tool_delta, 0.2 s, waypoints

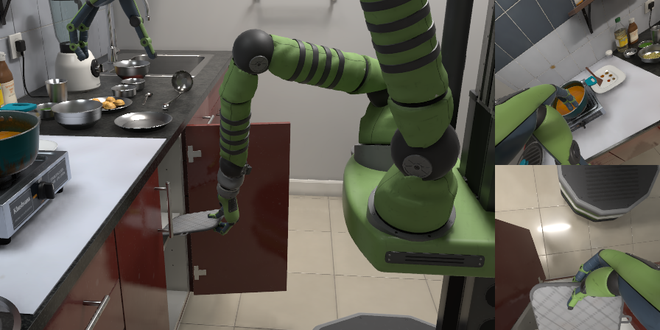R -114 778 1505, -56 59 58, 41 80 -43, 6, tips 16 31 147, 23 52 144, 7 53 144. L -254 182 1053, 0 100 0, 99 0 -11, 118, tips 15 27 141, 23 -110 144, 6 -110 144. Camera 1363, 0 37 93, 100 1 0

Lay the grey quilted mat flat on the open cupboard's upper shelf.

R495492573523495497494t504520498i498487494m499492496 L500500500
